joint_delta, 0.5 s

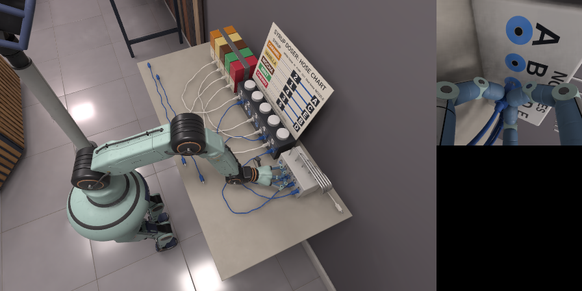R joints 17 56 100 2 -49 20, 684 -228 53, 88 -31 -36, 21 -43 88, 9, tips 0 -15 132, 5 3 127, -13 9 133. Torso joints 316. Base. Camera 247 -498 1086, 19 45 -87, 92 -40 -1

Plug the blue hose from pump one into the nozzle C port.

R506501508486484505506t500497500i503501500m497501500 B500500500
